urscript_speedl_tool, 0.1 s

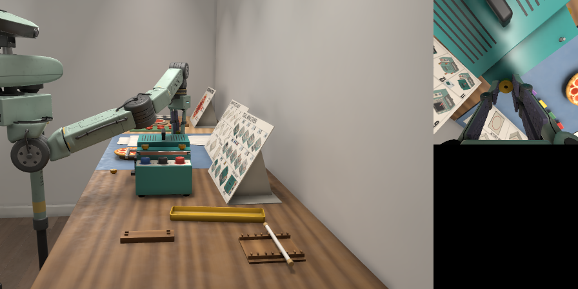R -152 291 1728, 0 100 1, -85 0 53, 24. Base. Camera 473, 0 20 98, 100 -2 0

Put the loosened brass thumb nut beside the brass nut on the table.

speedl(in_tool([0.000, 0.000, 0.000, 0.00, 0.00, 0.00]), a=5)
rq_move(213)
set_base([0.000, 0.000, 0.00])
